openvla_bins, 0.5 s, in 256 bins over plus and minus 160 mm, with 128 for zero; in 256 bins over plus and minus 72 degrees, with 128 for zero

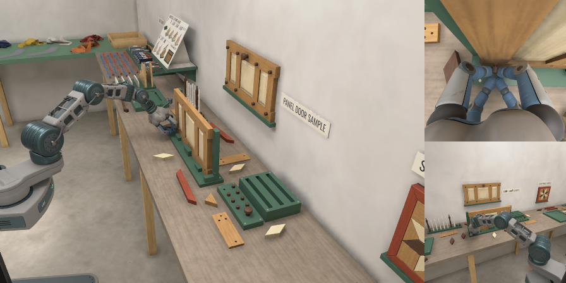R -213 -59 1837, 52 61 60, -26 78 -57, 12, tips 0 -20 156, 18 0 156, 0 11 152, -9 0 152. Base. Camera 888, 2 -87 -49

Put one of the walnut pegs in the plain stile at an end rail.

116 130 124 128 128 128 37 128 118 130 141 129 132 128 137 131 120 128 131 128 128 128
